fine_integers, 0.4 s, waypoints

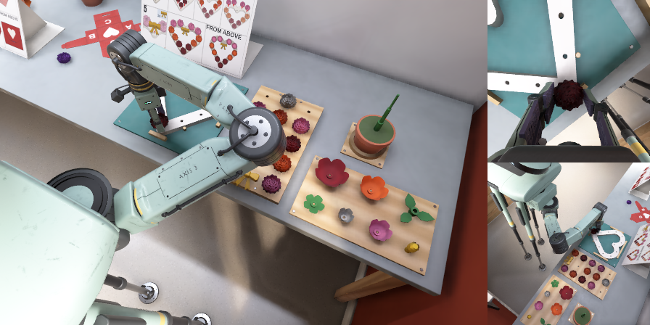R 552 124 889, 0 0 -100, -71 -71 0, 50. Base. Camera 193 -352 1590, 43 23 -87, 46 -89 -1
55197,12382,88855,29023,-12019,-27,4972,0,0,0

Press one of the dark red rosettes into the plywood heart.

55217,12440,87210,29031,-12011,7,4316,-10,-14,-1
